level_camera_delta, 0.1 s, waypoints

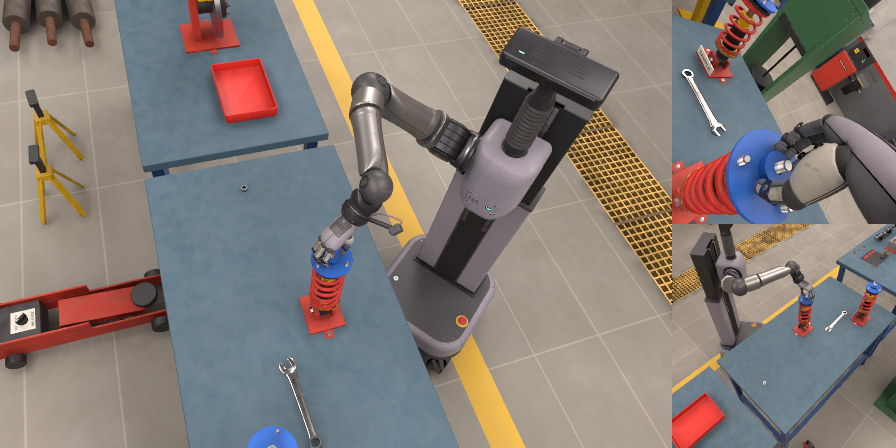R 93 1032 587, -1 100 0, -80 -1 -60, 35, tips 13 15 104, 18 63 105, 2 64 106, -11 57 102. Base. Camera 1349, 8 83 55, 100 -9 0

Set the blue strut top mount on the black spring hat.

R500500499500500500513t500494500i500506500m501508500r500510500 B500500500
